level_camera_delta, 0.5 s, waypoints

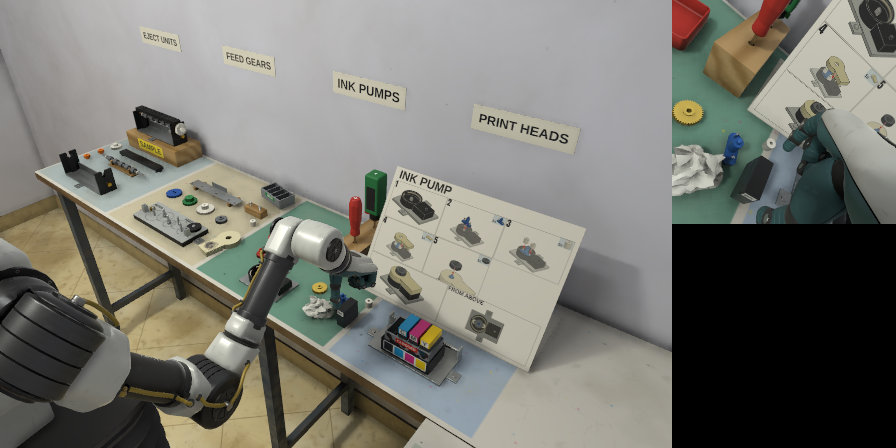R 17 716 808, 0 100 0, 64 0 77, 43, tips 15 8 125, 15 86 125, 6 44 74, -10 42 64, -21 39 59. Base. Camera 803, -1 55 83, 100 2 0

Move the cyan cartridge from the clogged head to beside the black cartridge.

R589473434500499500501t500500500i500500500m500500499r500500501l500500499 B500500500
